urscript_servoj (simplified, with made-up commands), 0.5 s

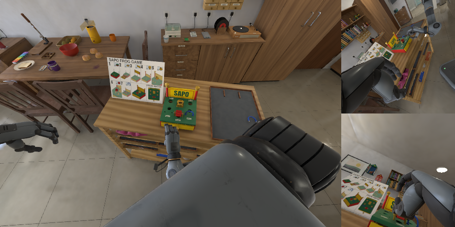R joints -5 41 -67 96 -89 -99 135, 389 -195 1022, 88 -30 -37, 27 -33 90, 6, tips 17 30 108, 25 63 109, 6 44 75, -13 41 66. L joints 31 75 -27 110 109 -71 -48, 515 256 1157, -2 0 -100, -17 98 0, 35, tips 17 -21 123, 26 -72 125, 6 -73 124, -15 -73 121. Torso joints 852. Base. Head -33 54. Camera 112 -40 1597, 49 -32 -81, -55 -84 0
right: servoj([-0.0795, 0.7121, -1.1729, 1.6715, -1.5483, -1.7241, 2.3583])
right: rq_move(238)
right: set_thumb([0.017, 0.030, 0.108])
right: set_index([0.025, 0.063, 0.109])
right: set_middle([0.006, 0.044, 0.075])
right: set_ring([-0.013, 0.041, 0.066])
left: servoj([0.5333, 1.3159, -0.4640, 1.9114, 1.8975, -1.2426, -0.8424])
left: rq_move(162)
left: set_thumb([0.017, -0.021, 0.123])
left: set_index([0.026, -0.072, 0.125])
left: set_middle([0.006, -0.073, 0.124])
left: set_ring([-0.015, -0.073, 0.121])
set_torso([0.852])
set_base([0.000, 0.000, 0.0000])
set_head([-0.5793, 0.9455])

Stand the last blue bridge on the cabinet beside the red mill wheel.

right: servoj([-0.2790, 0.6576, -0.9145, 1.8686, -1.2779, -1.7175, 1.7430])
right: set_middle([0.006, 0.044, 0.074])
right: set_ring([-0.013, 0.040, 0.067])
left: servoj([0.5360, 1.3148, -0.4648, 1.9099, 1.8971, -1.2446, -0.8412])
left: set_ring([-0.015, -0.072, 0.121])
set_base([0.000, 0.000, 0.0005])
set_head([-0.5780, 0.9449])
